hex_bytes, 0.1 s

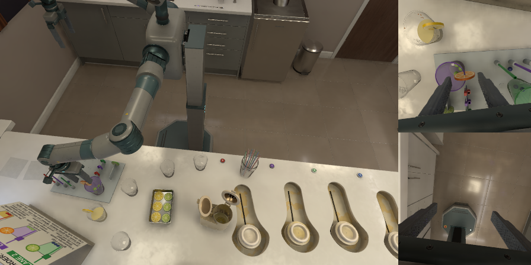R -738 805 1171, 0 100 0, 9 0 100, 128. L -555 1079 427, 11 99 -2, -99 11 11, 62. Base. Camera 1202, 1 83 55, 100 -1 0

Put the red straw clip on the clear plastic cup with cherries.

80080080080080080000070E7D98477DC8148408BD800800800
